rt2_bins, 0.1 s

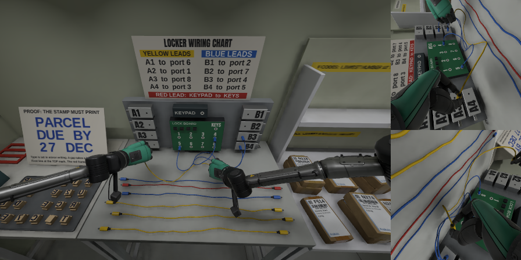R 523 -123 59, 71 -45 -55, 33 89 -30, 2, tips 13 33 124, 16 57 126, 6 44 68, -10 41 61, -22 40 55. L 546 217 131, 76 25 -61, -32 95 -1, 2, tips 13 -34 125, 16 -57 127, 7 -44 68, -10 -41 60, -22 -40 55. Base. Head 0 36. Camera 111 0 609, 78 0 -63, 0 -100 0

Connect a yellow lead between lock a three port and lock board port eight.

0 135 133 127 126 131 140 255 128 128 128 128 128 128 128 128 128 128 128 128 128 128 128 133 126 127 128 128 115 255 128 128 128 128 128 128 128 128 128 128 128 128 128 128 128 128 128 128 128 128
